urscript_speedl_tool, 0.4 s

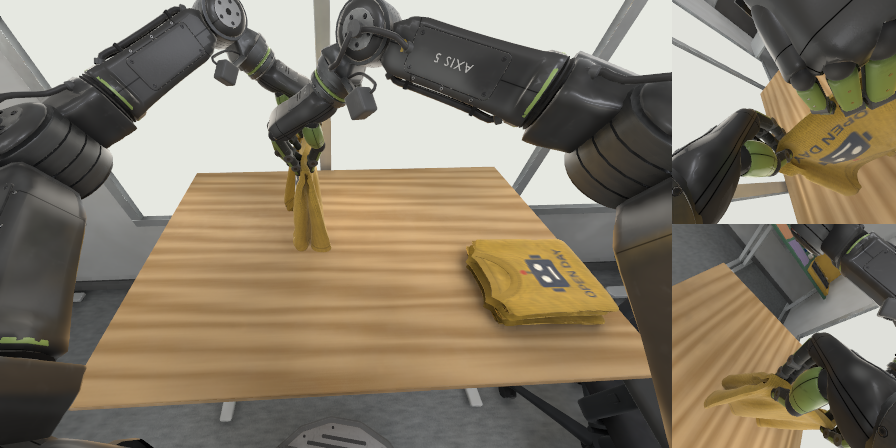R -63 253 392, 0 98 19, -100 1 -5, 4, tips 14 29 124, 21 48 125, 3 48 126, -13 48 122, -28 49 109. L -73 254 528, -1 98 22, -100 0 -5, 0, tips 17 -50 122, 21 -69 124, 3 -62 126, -13 -61 122, -28 -64 109. Base. Head 8 45. Camera 532, 0 71 71, 100 -1 0

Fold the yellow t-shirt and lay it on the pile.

speedl(in_tool([0.001, -0.011, -0.001, -0.01, 0.00, 0.00]), a=5) # right
rq_move(255) # right
set_thumb([0.000, 0.000, 0.000]) # right
set_index([0.000, 0.000, 0.000]) # right
set_middle([0.000, 0.000, 0.000]) # right
set_ring([0.000, 0.000, 0.000]) # right
set_little([0.000, 0.000, 0.000]) # right
speedl(in_tool([0.001, -0.011, -0.001, -0.01, 0.00, 0.00]), a=5) # left
rq_move(255) # left
set_thumb([0.000, 0.000, 0.000]) # left
set_index([0.000, 0.000, 0.000]) # left
set_middle([0.000, 0.000, 0.000]) # left
set_ring([0.000, 0.000, 0.000]) # left
set_little([0.000, 0.000, 0.000]) # left
set_base([0.030, -0.203, -0.033])
set_head([0.00, 0.00])
